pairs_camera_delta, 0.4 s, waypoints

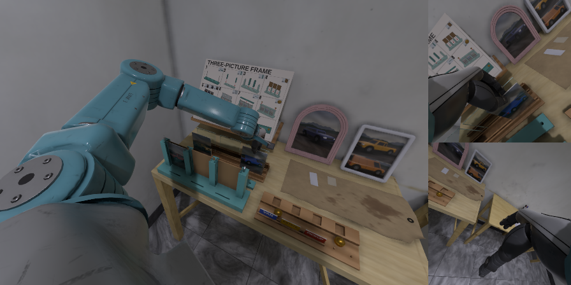R 469 336 105, 0 77 63, 77 -40 49, 96, tips 15 -12 123, 21 106 124, 4 106 125. L 160 31 672, 3 73 68, -53 59 -61, 0, tips 17 -42 123, 22 -55 124, 5 -54 122. Base. Head 51 39. Camera 609, 0 -77 -63

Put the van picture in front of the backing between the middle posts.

R: position x=+0 y=+0 z=+0 thumb thumb_x=+0 thumb_y=+0 thumb_z=+0 middle middle_x=+0 middle_y=+0 middle_z=+0 | L: position x=-26 y=-109 z=-103 rotation rx=-2.4 ry=-0.1 rz=+0.9 thumb thumb_x=+1 thumb_y=-11 thumb_z=-4 index index_x=-1 index_y=+7 index_z=-3 middle middle_x=+0 middle_y=+6 middle_z=-3 | base forward=+0 left=+0 turn_left=+0.0
